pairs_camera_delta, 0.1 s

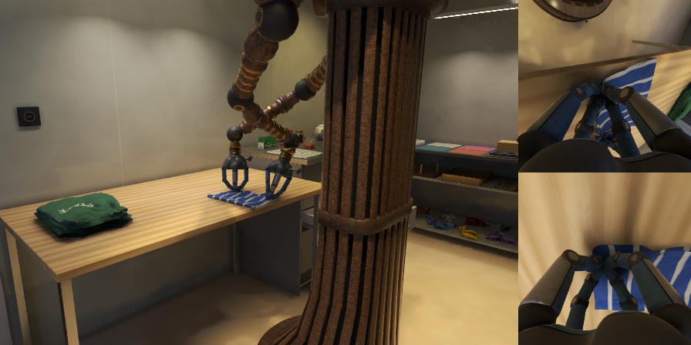R -123 84 1885, -1 98 22, 2 22 -98, 1, tips 0 -13 174, 12 0 173, 0 7 170, -8 -3 171. L 54 106 1746, -37 92 -14, 9 -11 -99, 0, tips 0 7 180, 14 -5 181, 2 -11 183, -11 1 184. Base. Camera 1319, 0 -98 -22

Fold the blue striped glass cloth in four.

R: position x=+1 y=+4 z=+2 rotation rx=+0.0 ry=+0.0 rz=+0.0 grip=-1 thumb thumb_x=+0 thumb_y=+21 thumb_z=-16 index index_x=-30 index_y=+0 index_z=-23 middle middle_x=+0 middle_y=-26 middle_z=-21 ring ring_x=+27 ring_y=+3 ring_z=-21 | L: position x=+0 y=+0 z=+0 thumb thumb_x=+0 thumb_y=-21 thumb_z=-15 index index_x=-35 index_y=+4 index_z=-23 middle middle_x=-2 middle_y=+36 middle_z=-25 ring ring_x=+39 ring_y=-1 ring_z=-26 | base forward=+0 left=+0 turn_left=+0.0
